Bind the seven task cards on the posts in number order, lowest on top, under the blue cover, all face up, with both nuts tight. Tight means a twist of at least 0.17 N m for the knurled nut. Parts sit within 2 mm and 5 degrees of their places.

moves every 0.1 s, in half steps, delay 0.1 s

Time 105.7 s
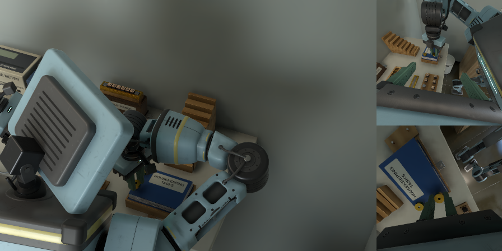C545 R467803495500600500437500422022e538748464 L414761499582555483470515406110e323790515

R499508502
R501508498
R501508498
R500508500
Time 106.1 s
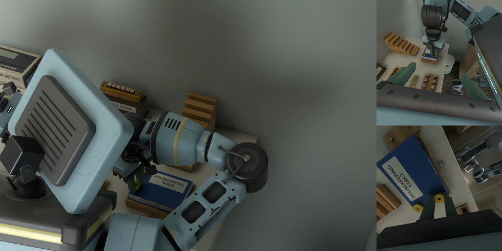C545 R467805495500600500438500422022e538749465 L414761499582555483470515406110e323790515

hold
hold
R500502500500550500500e501498498
R500502500501600498500
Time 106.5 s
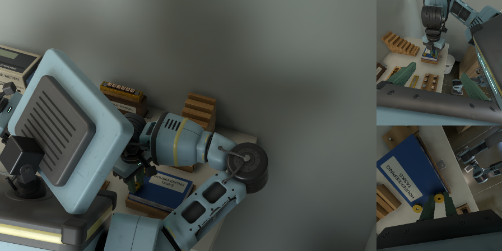C545 R467805495500600500427500432022e538749465 L414761499582555483470515406110e323790515

R500502500501618498500e498486496
R500502500501620498500
R502502501501620498500e496482495
R503502500502618497500
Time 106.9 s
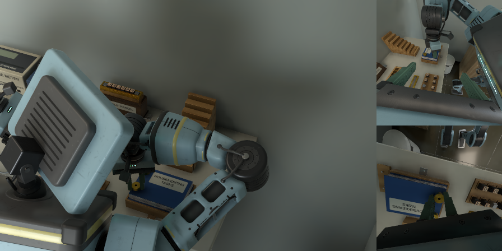C545 R467805495499600500401499514022e537745463 L414761499582555483470515406110e323790515

R503502500502618497500e494480495
R503502500501618496500
R503502500500618497500e495484496
R503502500500620497500
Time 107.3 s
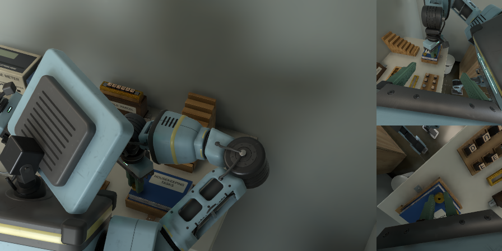C545 R467805496499600500440499580022e536742462 L414761499582555483470515406110e323791515

R503502500500620497500e492480497
R503502500501618496500
R504502498500618497500e489476494
R504502498500620497500
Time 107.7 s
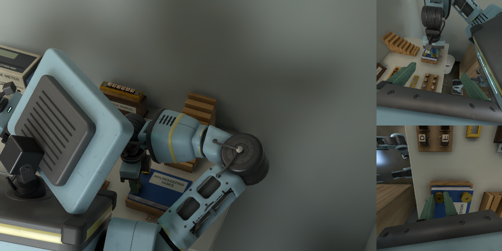C545 R467805496499600501525500597022e535737461 L414761499582555483470515406110e323790515

R504502498500620497500e489478494
R502502497500618497500
R502502497500618497500e486476495
R502502497500618497500
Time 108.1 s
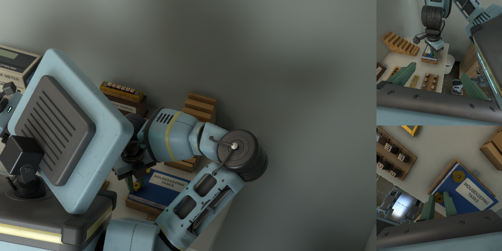C545 R467805496499600501591501541022e533732459 L414761499582555483470514406110e323790515

R502502497498620496500
R502502497498620496500e479468494
R502502497500618497500
R502502497500618497500e476468492
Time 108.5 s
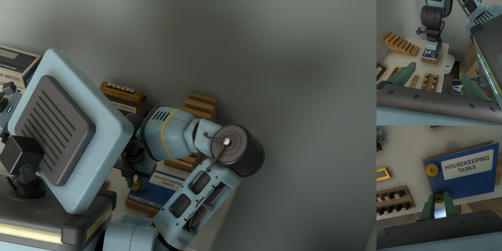C545 R467805496499600501589501454022e530726457 L414761499582555483470515406110e323790515

R502502497498616496500
R501502498498614496500e476472495
R501502498498614496500e486486499
R501502498500610497500e494496501
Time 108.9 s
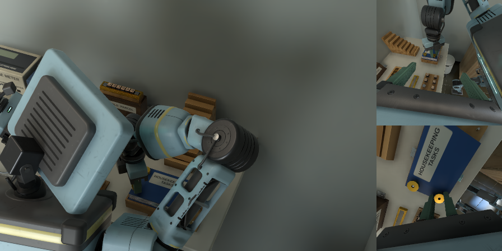C545 R467805496499600501522501402022e526719455 L414761499582555483470515406110e323790515

R501502498500574497500
R501502498498530499500
hold
hold
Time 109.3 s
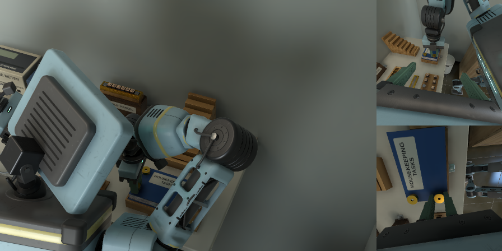C545 R467805496499600500478500403022e525718455 L414761499582555483470515406110e323790515

R501502498498452499510e528540516
R501502498498404499509e547572528
R502502501499388502500e538564523
R499500502499388502500
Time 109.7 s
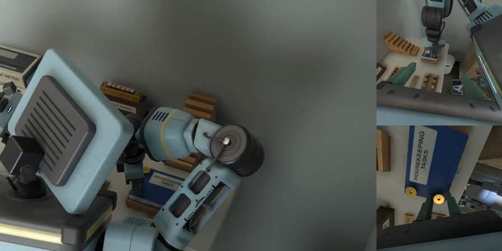C545 R467806495500600500523500403031e530726457 L415761499582555483470514406110e323790515

R498498499500388500500e513530510
R498500499499388502500
R502500501499388502500
R502500501499388502500e510524507
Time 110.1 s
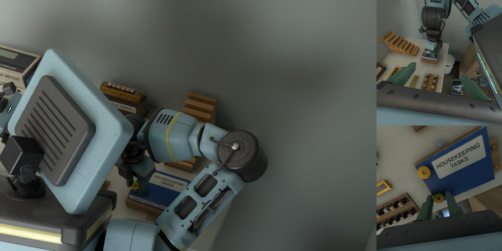C545 R467806495500600500592500462031e534734460 L414761499582555483470515406110e323790515

R498500499499388502500
R500500500499388502500e507524508
R500500500500388500500
R500500500500388500500e507524508
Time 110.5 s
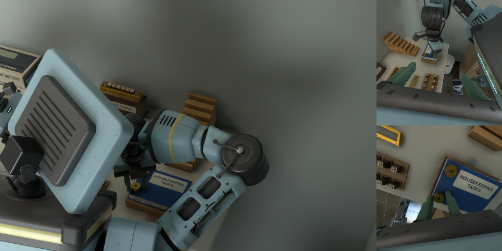C545 R467806495500600500594500534031e535738461 L414761499582555483470515406110e323790515

R500500500499388502500
R500502500499388502500
R500500500499388502500e504518505
R500500500497388500500
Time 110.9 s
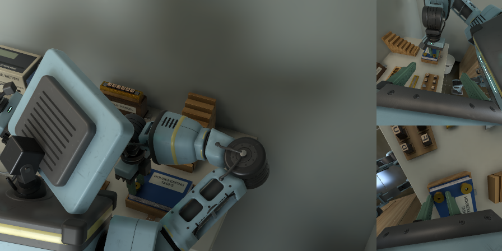C545 R467806495500600500537500593031e536742462 L414761499582555483470515406110e323790515

R499500502499388502500e502518507
R500500500499388502500
R500500500499392502500
R500500500499394502500
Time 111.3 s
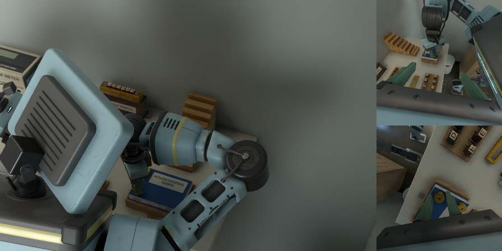C545 R467806495500600500446500584031e537746464 L414761499582555483470515406110e323790515

R500500500500392500500
R500500500500388500500e504518505
R500500500499388502500
R500502500497388500500e504518505
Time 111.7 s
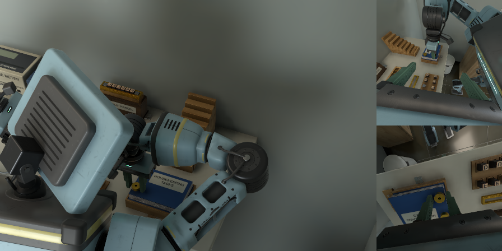C545 R467806495500600500401500517031e538749465 L414761499582555483470515406110e323790515

R500500500498388499500
R500500500499394502500e502518504
R500500500499432502500
R500500500500480500482
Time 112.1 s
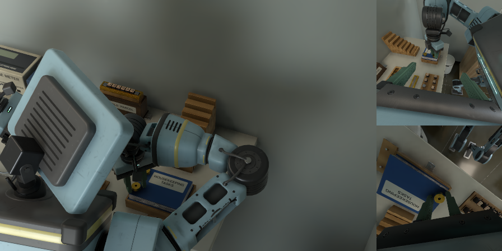C545 R467806495500600500413500451031e538752465 L414761499582555483470515406110e323790515

R500500500501538498500
R500500500501586498500e501486496
R500500500500608500500
R500500500501612498500e501486496
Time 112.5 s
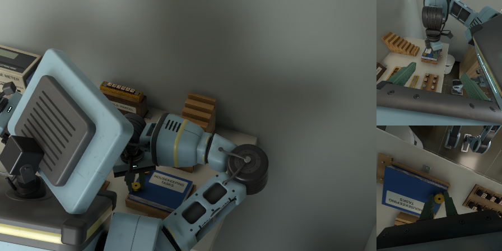C545 R467806495500600500401500487023e538751465 L414761499582555483470515406110e323790515

R502500501501612498500
R503500500501612498500e498488496
R503500500501612498500
R503500500501612498500
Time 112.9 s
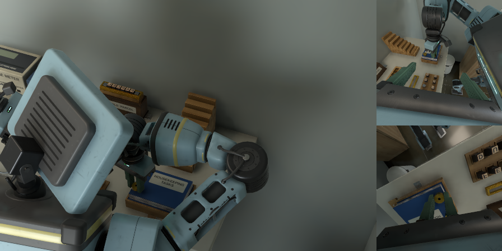C545 R467806496500600500431500573023e537747464 L414761499582555483470515406110e323790515

R501500498501612498500e495484496
R501500498500612497500
R503500500501612498500e496484495
R503500500501612498500
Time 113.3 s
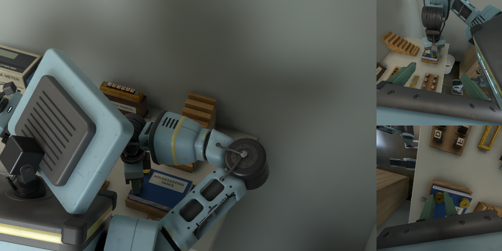C545 R467806496500600500509500600022e537743463 L414761499582555483470515406110e323790515

R501500498501612498500e494480495
R501500498500612497500
R501500498500612497500e491476496
R503500500500612497500
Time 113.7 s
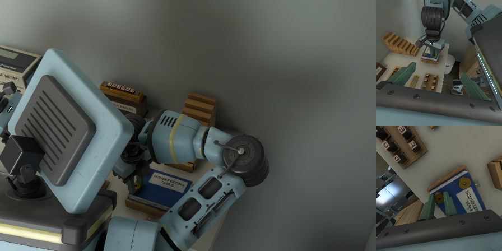C545 R467806496499600500574501567022e536740462 L414761499582555483470515406110e323790515

R503500500502612497500e492480494
R501500498501612496500
R501500498500612497500e489476494
R501500498500612497500
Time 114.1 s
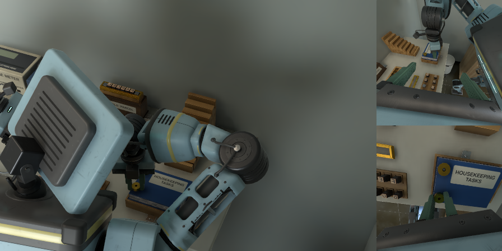C545 R467806496499600500599501490022e534735460 L414761499582555483470514406110e323791515

R501500498500612497500e486474495
R501500498500612497500
R501500498500612497500e485474494
R501500498500612497500
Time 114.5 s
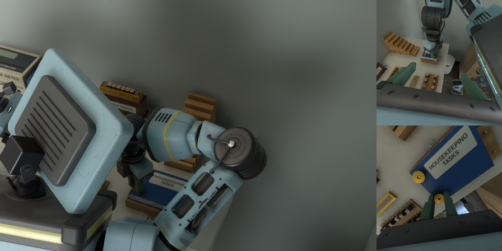C545 R467806496499600500558501419022e532729458 L414761499582555483470515406110e323790515

R501500498500612497500e482472494
R501500498500608497500
R501500498500570497500
R501500498498526499500
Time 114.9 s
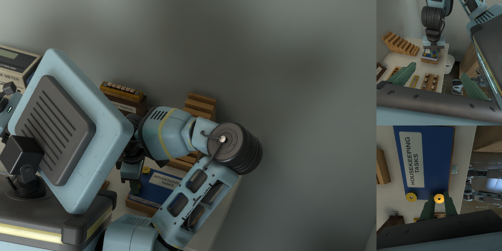C545 R467806496500600500483500402022e528723457 L414761499582555483470515406110e323790515

hold
hold
R501500498500452500510e511518506
R501500498500404500509
